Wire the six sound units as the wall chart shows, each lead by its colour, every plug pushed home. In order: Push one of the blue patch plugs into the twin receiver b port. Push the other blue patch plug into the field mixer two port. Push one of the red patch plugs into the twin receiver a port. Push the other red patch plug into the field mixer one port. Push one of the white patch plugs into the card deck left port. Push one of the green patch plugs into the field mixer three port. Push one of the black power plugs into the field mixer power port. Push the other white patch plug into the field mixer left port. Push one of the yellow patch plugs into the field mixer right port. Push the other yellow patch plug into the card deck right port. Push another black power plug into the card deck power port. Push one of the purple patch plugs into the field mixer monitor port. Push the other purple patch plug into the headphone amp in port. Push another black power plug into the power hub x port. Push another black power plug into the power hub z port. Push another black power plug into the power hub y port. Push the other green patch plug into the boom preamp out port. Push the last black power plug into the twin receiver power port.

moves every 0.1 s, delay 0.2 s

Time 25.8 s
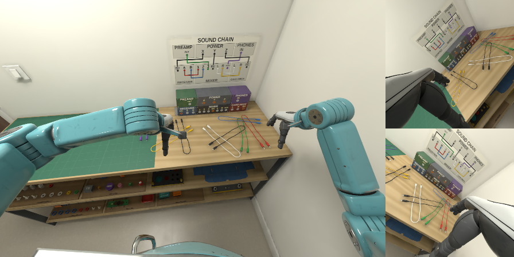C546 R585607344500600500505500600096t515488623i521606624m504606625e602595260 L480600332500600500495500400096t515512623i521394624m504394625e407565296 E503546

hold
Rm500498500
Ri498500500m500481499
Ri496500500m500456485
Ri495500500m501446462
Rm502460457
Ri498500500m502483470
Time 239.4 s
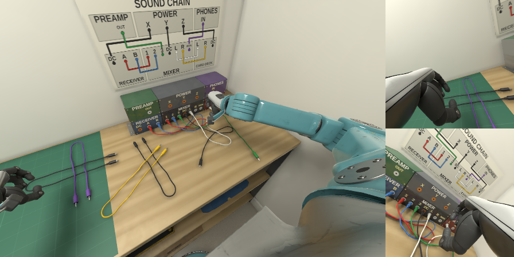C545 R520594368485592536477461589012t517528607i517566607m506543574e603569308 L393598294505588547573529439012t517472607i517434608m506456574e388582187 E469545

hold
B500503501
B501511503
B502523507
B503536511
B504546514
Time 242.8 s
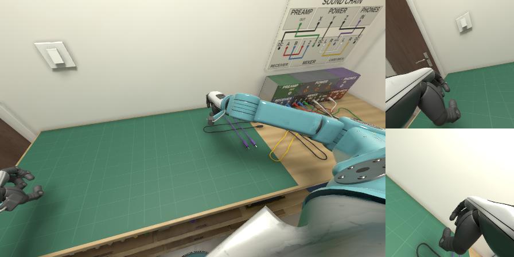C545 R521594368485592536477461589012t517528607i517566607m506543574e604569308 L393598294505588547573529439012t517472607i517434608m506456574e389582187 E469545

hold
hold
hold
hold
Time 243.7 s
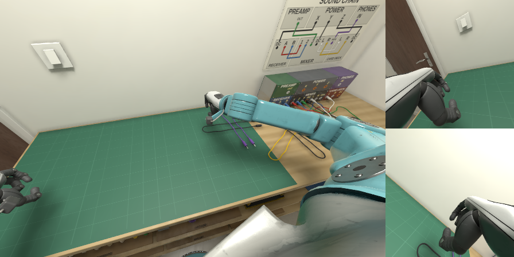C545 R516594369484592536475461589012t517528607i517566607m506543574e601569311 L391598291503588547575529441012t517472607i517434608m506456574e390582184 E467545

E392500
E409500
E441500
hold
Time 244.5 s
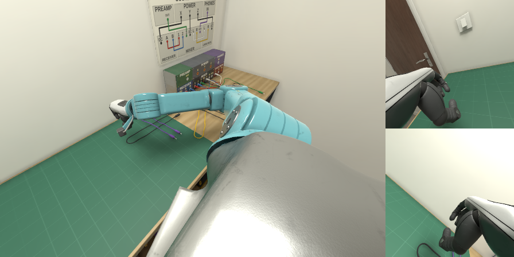C545 R433594352466592520428461558012t517528607i517566607m506543574e536569353 L376598216475588541596529495012t517472607i517434608m506456574e436582128 E432545

hold
R500499505499502501500
R500498510498505501500
R501498517497510502500
R502498524496513503500
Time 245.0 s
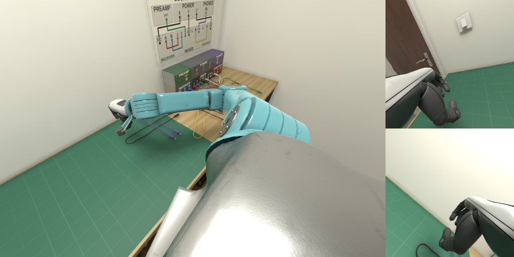C545 R433593353466592520430461560012t517528607i517566607m506543574e536569354 L376598215475588541596529495012t517472607i517434608m506456574e436582127 E432545

R504499532495517504500
R506499537494520505500
R508499539494522506500
R510500538494522507500
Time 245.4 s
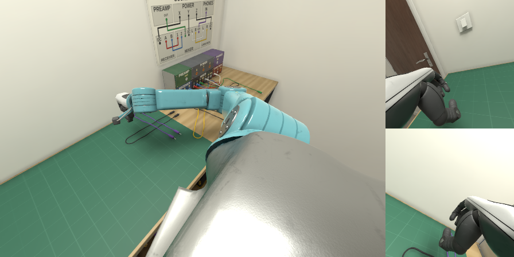C545 R434593362466592520443463573012t517528607i517566607m506543574e535570353 L376598215475588541596529495012t517472607i517434608m506456574e436582127 E432545

R512501537494522507500e498502499
R514501537495522507500
R515501536496522507500
R517503534495522507500
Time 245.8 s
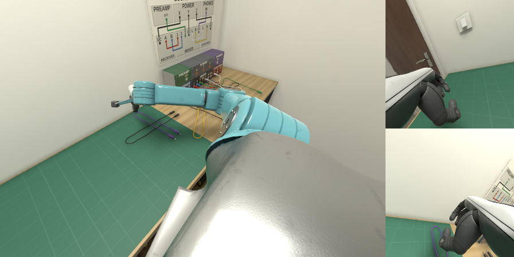C545 R439593381464590523478467592012t517528607i517566607m506543574e534571352 L376598215475588541596529495012t517472607i517434608m506456574e436582127 E432545

R519503533495522507500
R521504532496522506500
R523505530497522506500e498503499
R524505529497522507500e499502499
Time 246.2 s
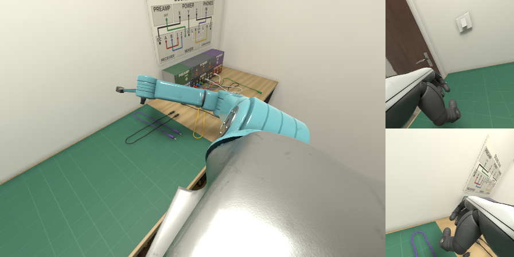C545 R446594396463588529512474596012t517528607i517566607m506543574e533574352 L376598215475588541596529495012t517472607i517434608m506456574e436582127 E432545

R526506528498522507500e499504498
R528507526498522507500e498505498
R529508523498523506500e498505498
R530508522498523506500
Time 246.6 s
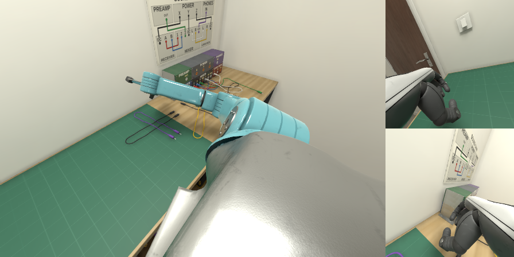C545 R458596409464586537545481587012t517528607i517566607m506543574e533575351 L376598215475588541596529495012t517472607i517434608m506456574e436582127 E432545

R531509520499523506500
R532510518500523506500
R533511516500522505500
R534512514500523505500
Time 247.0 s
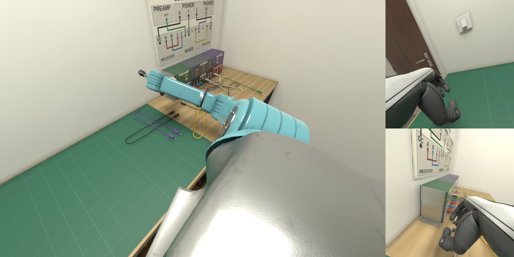C545 R471600418470584546573489567012t517528607i517566607m506543574e532577350 L376598215475588541596529495012t517472607i517434608m506456574e436582127 E432545

R535513511500523504500
R536513509501523504500e500502498
R537513507501523503500
R537514505501523503500
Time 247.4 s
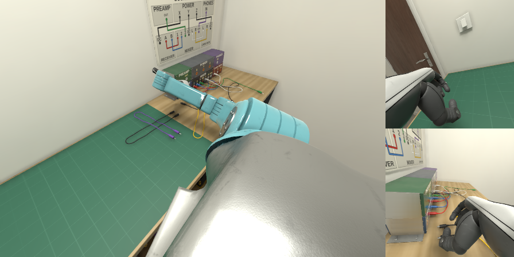C545 R487605424481582554592495539012t517528607i517566607m506543574e531580348 L376598215475588541596529495012t517472607i517434608m506456574e436582127 E432545

R536516501502523503500
R535516499502522501500
R530515498502519500500
R523513498501515500500
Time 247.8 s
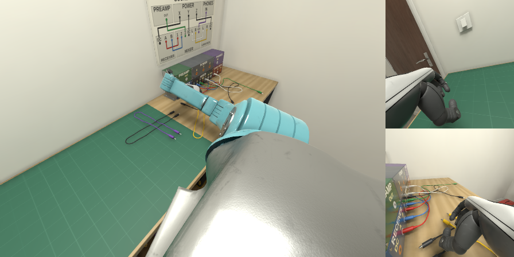C545 R503611426497580560600500505012t517528607i517566607m506543574e532582347 L376598215475588541596529495012t517472607i517434608m506456574e437582127 E432545

R514511498501509500500
R507509499500504500500
R503507499
R500504500500500500500
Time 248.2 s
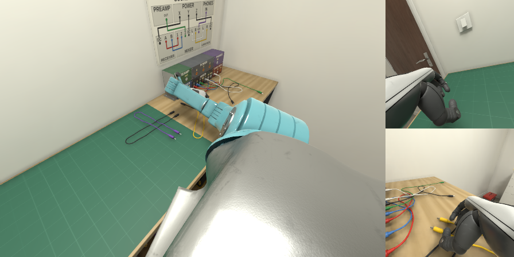C545 R512617425508579561599500486012t517528607i517566607m506543574e531584346 L376598215475588541596529495012t517472607i517434608m506456574e436582127 E432545

hold
hold
hold
R500501507
R499502514500501500500
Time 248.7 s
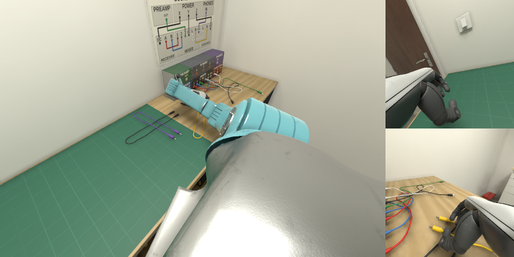C545 R513618425509579561599500486012t517528607i517566607m506543574e530584345 L376598215475588541596529495012t517472607i517434608m506456574e436582127 E432545

R499506519
R499511520500501500500
R499514514
R499514506501501500500
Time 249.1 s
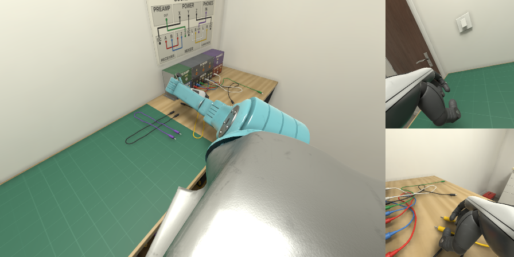C545 R512620430509579561599500485012t517528607i517566607m506543574e525582347 L376598215475588541596529495012t517472607i517434608m506456574e436582127 E432545

R499513500
R499512499
R500510499
R500507499
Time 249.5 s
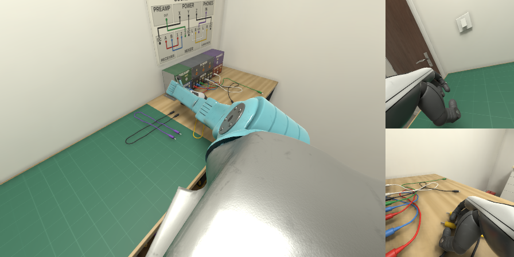C545 R512625434510579561599500484012t517528607i517566607m506543574e519581347 L376598215475588541596529495012t517472607i517434608m506456574e436582127 E432545

R500506499
R500506500
Rm500500502
hold
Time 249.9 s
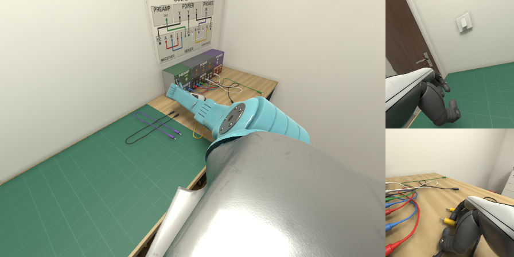C545 R512628434510578561599500483012t518528607i517566607m506543573e518582347 L376598215475588541596529495012t517472607i517434608m506456574e436582128 E432545

Rt500505500i501495501
Rm500501502
Ri500501500
hold
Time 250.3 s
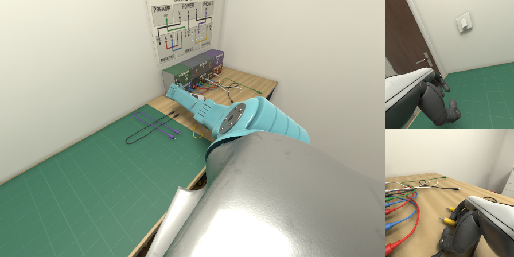C545 R512629434510578561599500484011t518528607i518565608m506543573e518582347 L376598215475588541596529495012t517472607i517434608m506456574e436582128 E432545

Ri499502499
Rt500503500
Rt500503499
Rt499503499
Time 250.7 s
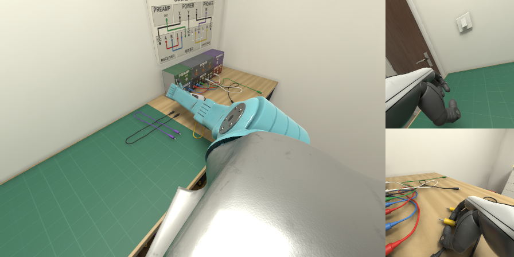C545 R512629434510579561599500484008t518532607i518565608m507543573e518582347 L376598215475588541596529495012t517472607i517434608m506456574e436582128 E432545

hold
hold
hold
Rt500501500
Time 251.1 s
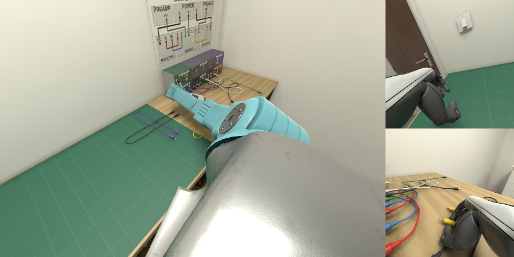C545 R512629434510579561599500483005t518534606i517565608m507543573e518582347 L376598215475588541596529495012t517472607i517434608m506456574e436582128 E432545

Rt500498500
Rt500504497i501493497m499500500
Rt501515491i503484491m500500498
Rt503524484i505477485m500500497
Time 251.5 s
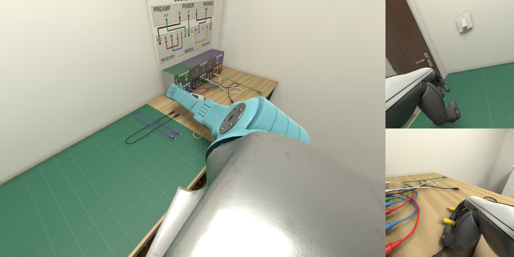C545 R512629434510579561599500483005t518535606i517565608m507543573e518581347 L376598215475588541596529495012t517472607i517434608m506456574e436582128 E432545

Rt504524483i505478485m500500497
Ri505478486m500500497
R499500499i505477485m500500497
R499497499t503523482m500500497
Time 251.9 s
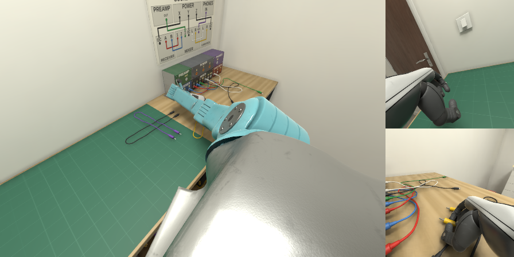C545 R512629434510579561599500484000t518538604i518560605m506544569e518582347 L376598215475588541596529495012t517472607i517434608m506456574e436582128 E432545

R500493500t503523482i506475483m500500497
R500488500t502521484i505477485m500500497
R501484500t501518487i504480488m500500497
R501482501t501514490i504484491m500501497
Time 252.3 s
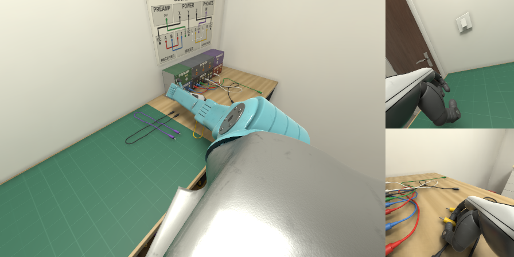C545 R512628433510579561599500484000t519540605i518560607m506544565e519582347 L376598215475588541596529495012t517472607i517434608m506456574e436582127 E432545

R500486500t500511493i502487493e506495504
Rt500510494i502488494m500502499
R500498500
hold
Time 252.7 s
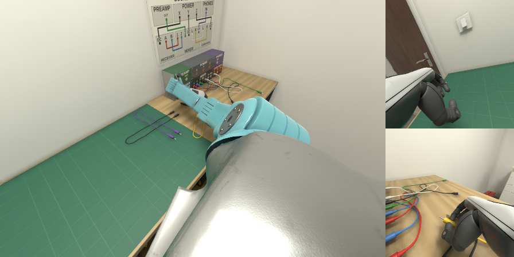C545 R512621433510579561599500484000t519540605i518560607m506544561e521580348 L376598215475588541596529495012t517472607i517434608m506456574e436582127 E432545

R500500500t501511493m500500501
hold
B499497500
B496489500
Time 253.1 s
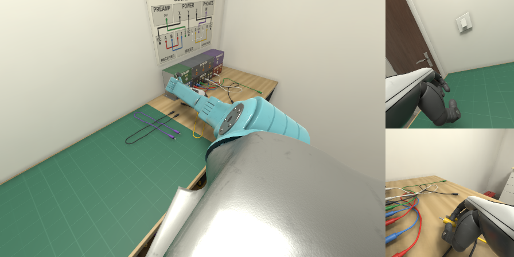C545 R512620433510579561599500484000t519539605i518560607m506546561e522580348 L376598215475588541596529495012t517472607i517434608m506456574e436582127 E432545

B493478500
B489467501
B486458501
B483450501
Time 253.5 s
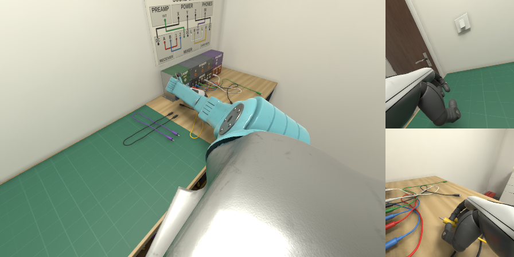C545 R512620433510578561599500484000t519539605i518560607m506546562e522580349 L376598215475588541596529495012t517472607i517434608m506456574e437582128 E432545

B481445501
B480441501
B480440501
B480441501
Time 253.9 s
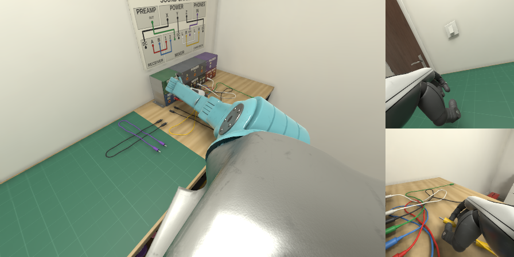C545 R512620433510579561599500484000t519539605i518560607m506546562e522580348 L376598215475588541596529495012t517472607i517434608m506456574e437582127 E432545

B481445501
B483450501
B486457501
B489466501
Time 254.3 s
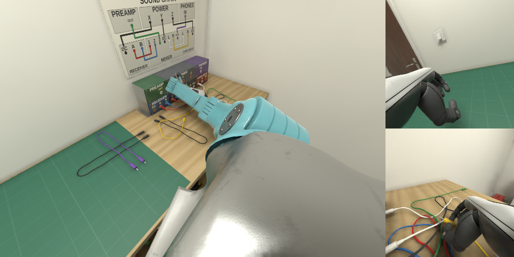C545 R512621433510579561599500484000t519539605i518560607m506546562e521580348 L376598215475588540596529495012t517472607i517434608m506456574e436582127 E432545

R499499500500500500500 B492476500
B495487500
hold
hold
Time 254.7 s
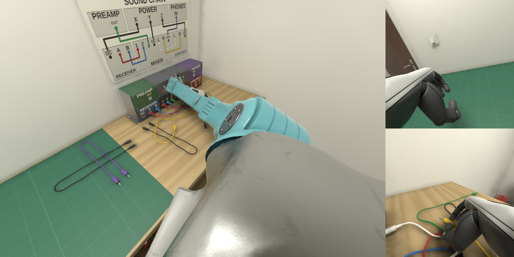C545 R512621433510579561599500484000t519539605i518560607m506546562e521580348 L376598215475588540596529495012t517472607i517434608m506456574e436582127 E432545

hold
hold
R501501500
hold
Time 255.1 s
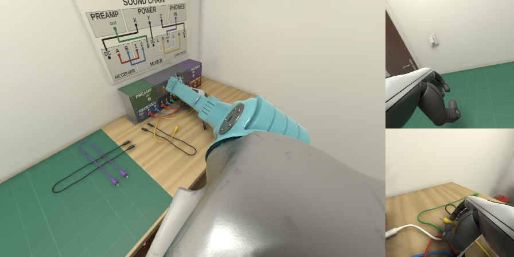C545 R512620433510579561599500484000t519539605i518560607m506546562e522580349 L376598215475588541596529495012t517472607i517434608m506456574e437582128 E432545

hold
hold
hold
hold
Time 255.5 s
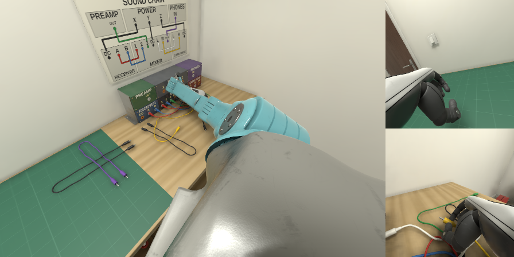C545 R512621433510579561599500484000t519539605i518560607m506546562e522580348 L376598215475588541596529495012t517472607i517434608m506456574e436582127 E432545

hold
hold
hold
hold
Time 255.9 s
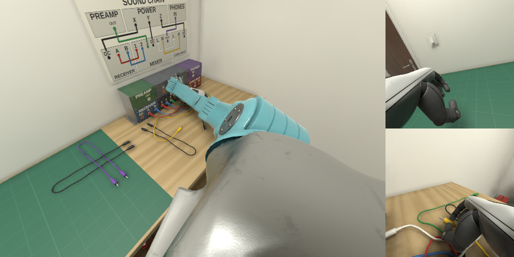C545 R512621433510579561599500484000t519539605i518560607m506546562e522580348 L376598215475588541596529495012t517472607i517434608m506456574e436582127 E432545

hold
hold
hold
hold
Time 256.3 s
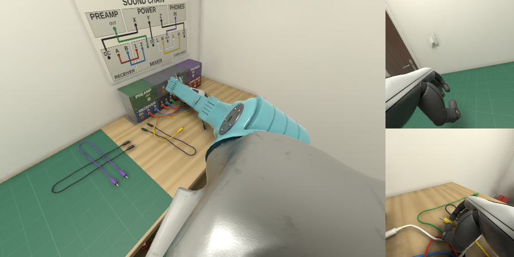C545 R512621433510579561599500484000t519539605i518560607m506546562e522580348 L376598215475588541596529495012t517472607i517434608m506456574e436582127 E432545

hold
hold
hold
hold
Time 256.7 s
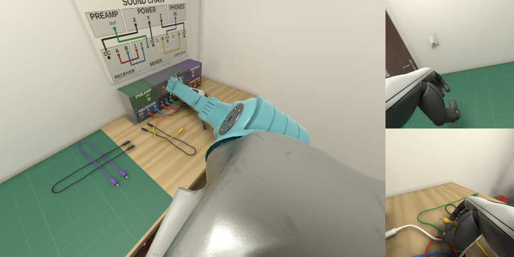C545 R512621433510579561599500484000t519539605i518560607m506546562e522580348 L376598215475588541596529495012t517472607i517434608m506456574e436582127 E432545

hold
hold
hold
R500496500500498501500
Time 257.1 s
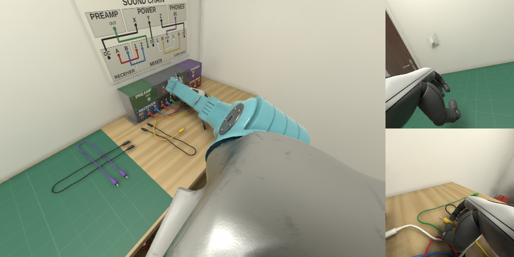C545 R512621433510579561599500484000t519539605i518560607m506546562e522580348 L376598215475588541596529495012t517472607i517434608m506456574e436582127 E432545

R499492500500495502500
R499492501499490503500
R498493501498485505500
R496494502498480506500
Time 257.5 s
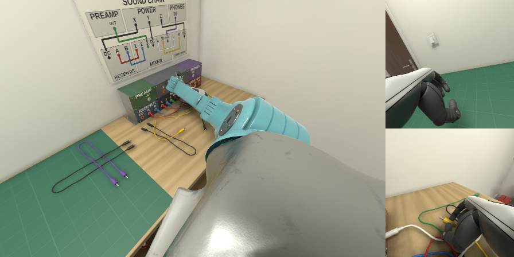C545 R512619433507579561599501487000t519539605i518560607m506546562e524580348 L376598215475588541596529495012t517472607i517434608m506456574e436582127 E432545

R493496503497476507500
R492498503496474508500
R491499504495474508500t501513491i502487493
R490501505494475507500t502516489i503484491
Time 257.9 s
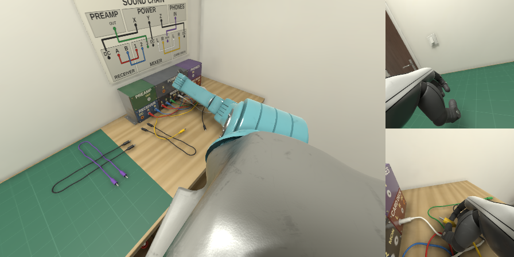C545 R509617434483580557598510515000t519539605i518560607m506546562e538581347 L376598215475588541596529495012t517472607i517434608m506456574e436582127 E432545

R489503507494475506500t502518487i504482490e514492501
R487506509494474506500t503521484i505480487e507490504
R485509510493475505500t503523482i505478485
R483511511494481504500t503525479i506476482
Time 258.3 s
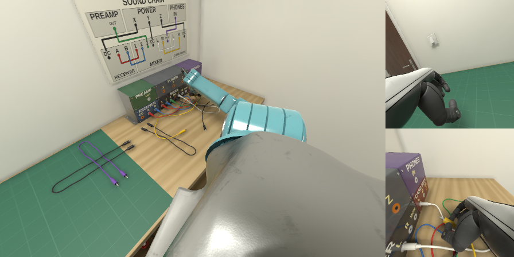C545 R503617435456581538584522549000t519539605i519560607m506546562e547579346 L376598215475588541596529495012t517472607i517434608m506456574e437582127 E432545

R483513512496487503500
R486512511498493501500
R489509508
R493506505
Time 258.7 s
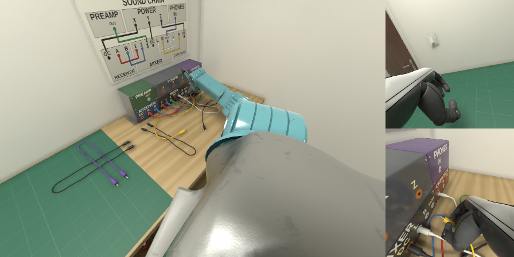C545 R496622439443580516565532569000t520540605i518560607m506546562e542576349 L376599215475588541596529495012t517472607i517434608m506456574e437582127 E432545

R496504503t502522483i505478485
R498502502t502518486i504481488m500500499
Rt501515489i503484491m500501498
Rt500511493i502488494m500500499
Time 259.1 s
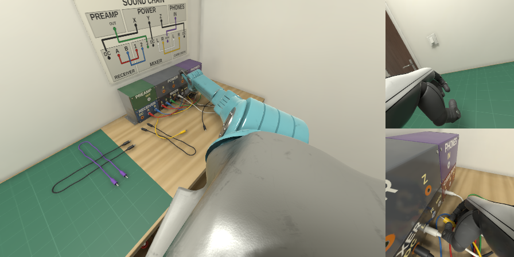C545 R492625442442580515563533570000t520540605i518560607m506546562e535575350 L376599215475588541596529495012t517472607i517434608m506456574e437582127 E432545

hold
hold
Rm500500501
hold
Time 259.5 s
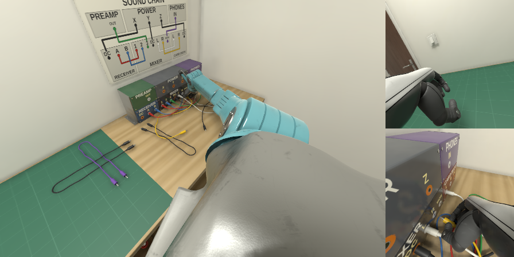C545 R492625442443580515564532570000t519539605i518560607m506546561e535575351 L376598215475588541596529495012t517472607i517434608m506456574e436582127 E432545

hold
hold
R499500503499497499500
R498499506497494497500
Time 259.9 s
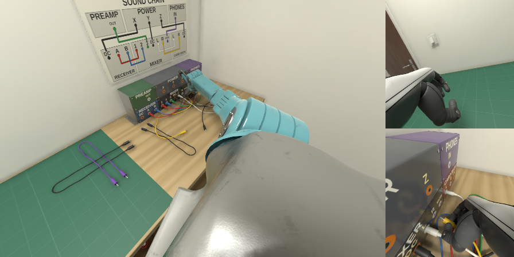C545 R492625442443580515564532570000t519539605i518560607m506546562e535575351 L376599215475588541596529495012t517472607i517434608m506456574e436582127 E432545

R497498506
R496499504
R497500502
R497500502
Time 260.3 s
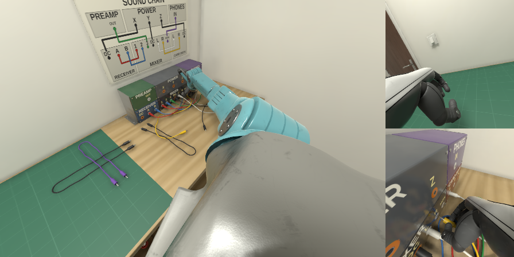C545 R491625444444582510561533572000t519539605i518560607m506546562e530572352 L376599215475588540596529495012t517472607i517434608m506456574e437582127 E432545

R498501502
R498500502
R498499501
R499499501
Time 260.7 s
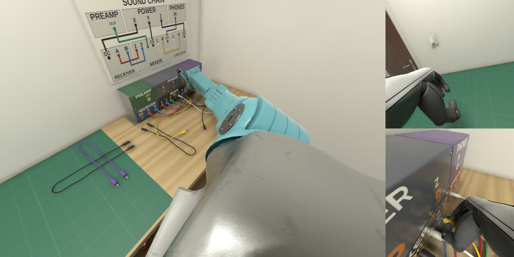C545 R490625445444582510561533572000t519539605i518560607m506546562e527571353 L376599215475588541596529495012t517472607i517434608m506456574e437582127 E432545

R499499501
R500498502
hold
R499499501t502515490i503486492m500499501
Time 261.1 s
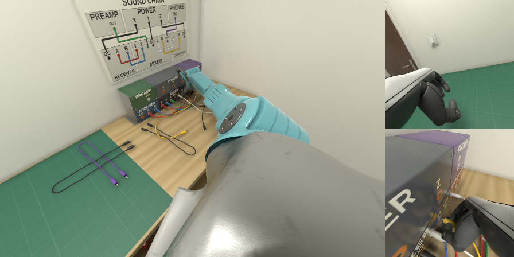C545 R490625445444582510561533572000t519539605i518560607m506546562e526571353 L376598215475588541596529495012t517472607i517434608m506456574e436582127 E432545

Rt503517488i504483490
Rt503520486i504481488
Rt503522483i505479486
Rt504524480i506477483
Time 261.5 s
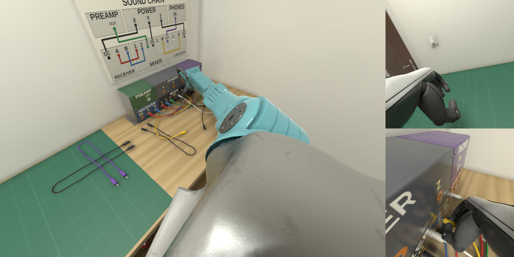C545 R490624446444582510561533572000t519539605i518560607m506545562e526571353 L376598215475588541596529495012t517472607i517434608m506456574e436582127 E432545

Rt504525479i506476482
R497499502499503499500
R496498503499507499500
R494498503499507499500
R495499503499505499500
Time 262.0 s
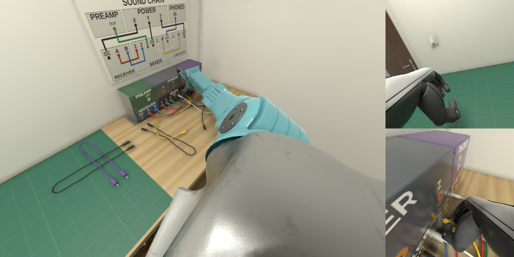C545 R489624446445583510562533571000t519540605i518560607m506545562e524570354 L376598215475588541596529495012t517472607i517434608m506456574e436582128 E432545

R494498503
R493498503
R492498504
R492499504501500500500
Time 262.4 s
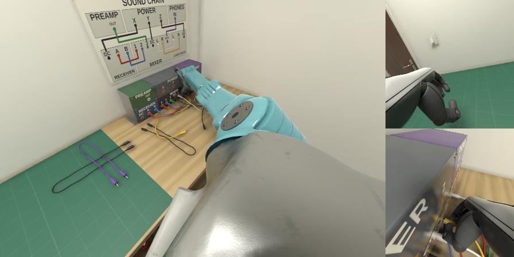C545 R488624446447584513568533566000t517540605i518560607m506545562e520568355 L376598215475588541596529495012t517472607i517434608m506456574e436582128 E432545

R491499504
R491499504
hold
R493499502t505524480i506475481
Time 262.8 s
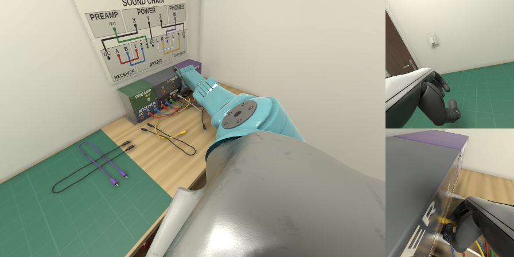C545 R487624447448584513568532566000t517540605i518560607m506545562e516566355 L376598215475588541596529495012t517472607i517434608m506456574e436582128 E432545

R497500501
R500500500
hold
R499500500
